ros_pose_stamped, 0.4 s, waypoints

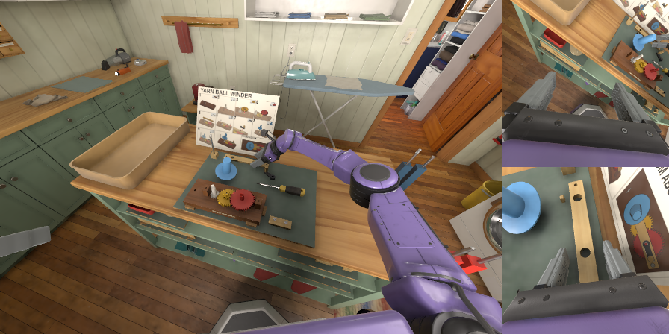R 713 -96 34, 27 64 -72, 92 -39 0, 58. L 290 404 283, 65 -15 -74, 0 -98 19, 94. Base. Head -6 46. Camera 130 -9 593, 69 -7 -72, -11 -99 0
right_pose: {position: {x: 0.7129, y: -0.0957, z: 0.0341}, orientation: {x: -0.773, y: -0.514, z: -0.311, w: 0.205}}
right_gripper: {position: 0.0581}
left_pose: {position: {x: 0.2896, y: 0.4043, z: 0.2829}, orientation: {x: 0.933, y: 0.031, z: 0.346, w: 0.091}}
left_gripper: {position: 0.0940}
base: {forward: 0.0000, left: 0.0000, turn_left: 0.000}
head: {pan: -0.108, tilt: 0.800}

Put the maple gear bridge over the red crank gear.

right_pose: {position: {x: 0.7131, y: -0.0952, z: 0.0337}, orientation: {x: -0.773, y: -0.515, z: -0.310, w: 0.205}}
right_gripper: {position: 0.0181}
base: {forward: 0.0002, left: 0.0000, turn_left: 0.000}
